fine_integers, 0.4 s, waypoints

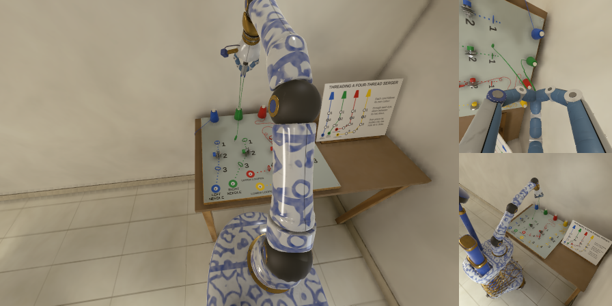R 690 8 1134, 42 4 -91, 88 -28 39, 0, tips 0 -6 135, 5 4 135, -6 4 135. Base. Head -6 51. Camera 15 142 1457, 62 -7 -78, -11 -99 0
68970,810,113426,22799,17292,5335,0,0,-588,13456,532,370,13535,-598,385,13493,0,0,0,-1133,8974

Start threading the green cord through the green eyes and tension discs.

69075,1304,113272,22801,17289,5341,25,0,88,13040,-330,-245,12872,233,-57,12860,-7,-1,0,-1115,8973
